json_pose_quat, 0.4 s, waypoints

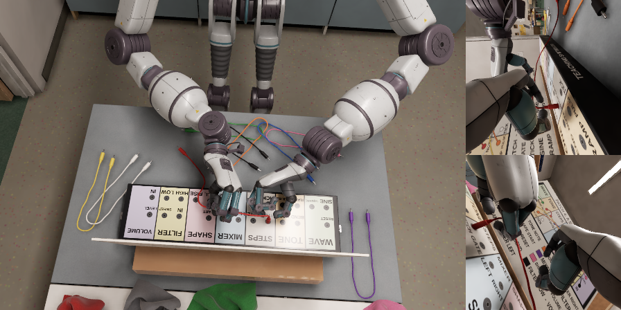R 755 -48 155, 83 -22 -51, 55 46 70, 12, tips 24 35 133, 26 81 135, 8 54 93. L 729 96 102, 86 -5 -51, 0 99 -11, 8, tips 24 -38 133, 26 -79 136, 9 -54 90. Base. Camera 1060 -17 1194, -43 0 -90, -6 100 3
{"right": {"position": [0.755, -0.048, 0.155], "rotation": [0.467, 0.490, 0.717, 0.166], "gripper": 0.012, "thumb": [0.024, 0.035, 0.133], "index": [0.026, 0.081, 0.135], "middle": [0.008, 0.054, 0.093]}, "left": {"position": [0.729, 0.096, 0.102], "rotation": [0.495, -0.029, 0.867, -0.047], "gripper": 0.008, "thumb": [0.024, -0.038, 0.133], "index": [0.026, -0.079, 0.136], "middle": [0.009, -0.054, 0.090]}, "base": [0.000, 0.000, 0.000]}

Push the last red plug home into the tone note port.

{"right": {"position": [0.755, -0.048, 0.154], "rotation": [0.467, 0.491, 0.717, 0.165], "thumb": [0.024, 0.035, 0.134]}, "left": {"position": [0.702, 0.097, 0.144], "rotation": [0.496, -0.029, 0.867, -0.047], "gripper": 0.007, "index": [0.027, -0.078, 0.136], "middle": [0.009, -0.054, 0.093]}}
